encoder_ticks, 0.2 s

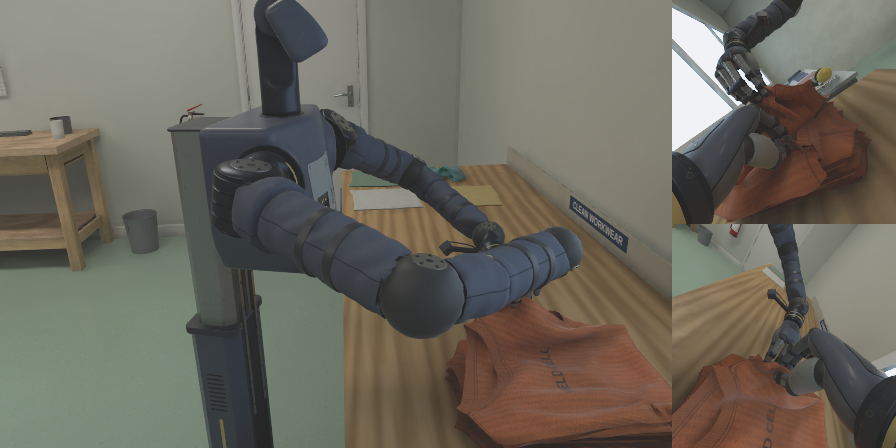R joints 80 35 -92 94 127 -49 -63, 475 4 999, -6 27 -96, -19 94 27, 0, tips 16 37 124, 21 52 125, 4 52 125, -12 47 122, -28 49 109. L joints 46 54 -76 102 138 -26 -86, 463 75 910, 13 -54 -83, -20 81 -55, 0, tips 16 -44 122, 21 -58 125, 4 -55 124, -12 -52 122, -27 -54 110. Torso joints 750. Base. Camera 405 -955 1490, -25 91 -34, 97 25 -4
2954,2446,1005,3114,3489,1492,1336,0,16,37,124,21,52,125,4,52,125,-12,47,122,-28,49,109,2572,2662,1188,3212,3619,1751,1070,0,16,-44,122,21,-58,125,4,-55,124,-12,-52,122,-27,-54,110,750,0,0,2048

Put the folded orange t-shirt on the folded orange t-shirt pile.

2954,2446,1005,3114,3489,1492,1335,0,16,52,118,20,42,121,4,47,123,-12,47,122,-28,50,109,2567,2633,1189,3199,3612,1763,1072,0,17,-53,119,21,-50,122,4,-53,123,-12,-53,122,-27,-54,110,750,0,0,2048
